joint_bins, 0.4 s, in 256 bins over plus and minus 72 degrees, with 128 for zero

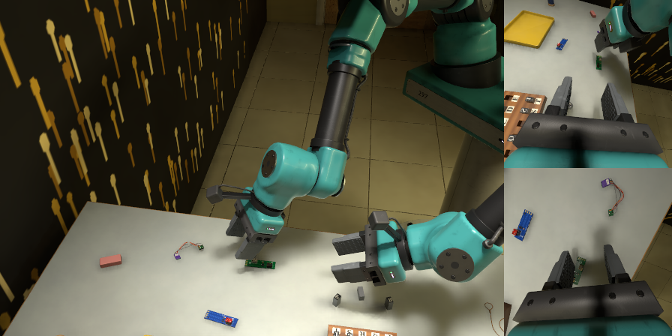R joints -18 73 68 -66 37 81, 853 9 50, 47 -14 -87, -24 -97 3, 50. L joints 11 53 88 98 34 32, 747 176 94, 68 -61 -41, -67 -74 0, 50. Camera 1161 559 793, -39 -64 -66, -84 55 -3

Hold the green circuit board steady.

135 123 134 138 105 72 135 123 134 122 132 125 128 136
